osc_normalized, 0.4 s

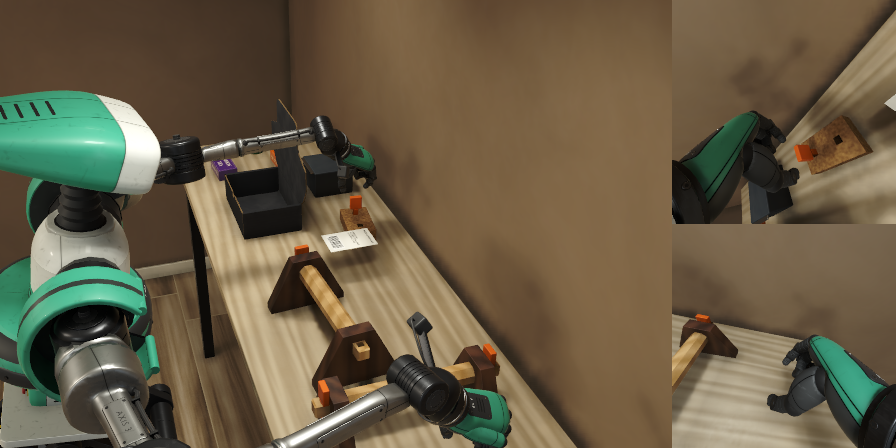R 556 -385 188, 8 37 -93, 97 -23 0, 34, tips 16 13 125, 15 80 125, 6 44 75, -10 40 66, -21 39 60. L 682 519 117, -2 40 -92, -100 -3 1, 29, tips 15 -16 124, 15 -77 125, 6 -43 75, -10 -40 66, -21 -40 59. Base. Camera 122 -1108 1022, 26 82 -51, 95 -30 0

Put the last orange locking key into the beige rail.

[0.000, 0.000, 0.000, 0.000, 0.000, 0.000, 0.29, 0.000, 0.000, 0.000, 0.000, 0.000, 0.000, 0.000, 0.000, 0.000, 0.000, 0.000, 0.000, 0.000, 0.000, 0.000, -0.001, 0.033, -0.035, 0.008, 0.002, 0.000, 0.40, 0.000, 0.000, 0.000, 0.000, 0.000, 0.000, 0.000, 0.000, 0.000, 0.000, 0.000, 0.000, 0.000, 0.000, 0.000, 0.000, 0.000, 0.000]
